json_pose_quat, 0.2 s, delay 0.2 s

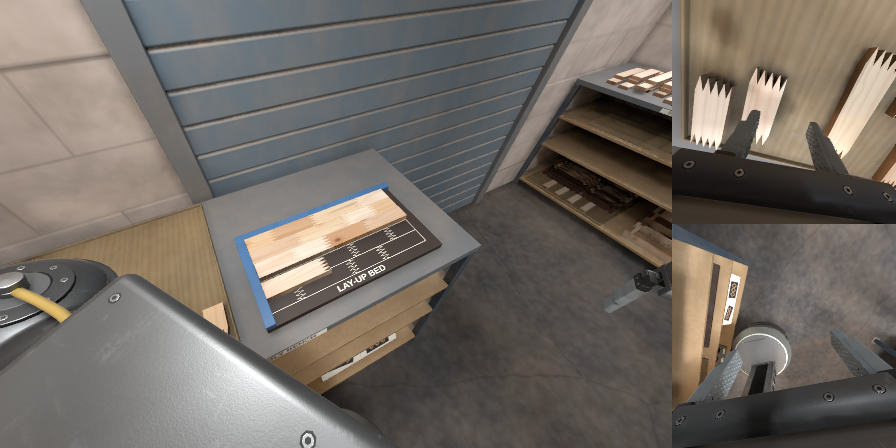R 505 -330 231, 0 0 -100, 0 -100 0, 110. L -70 603 77, 0 0 -100, 88 -48 0, 58. Base. Head 29 49. Camera 118 38 647, 58 32 -75, 48 -88 0
{"right": {"position": [0.505, -0.330, 0.231], "rotation": [0.000, -1.000, 0.000, 0.000], "gripper": 0.110}, "left": {"position": [-0.070, 0.603, 0.077], "rotation": [0.002, 0.859, 0.512, 0.001], "gripper": 0.058}, "base": [0.000, 0.000, 0.000], "head": [0.502, 0.847]}

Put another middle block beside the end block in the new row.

{"right": {"position": [0.506, -0.330, 0.231]}, "left": {"position": [-0.107, 0.609, 0.078], "rotation": [0.001, 0.881, 0.473, 0.001]}, "base": [0.000, 0.000, 0.001]}
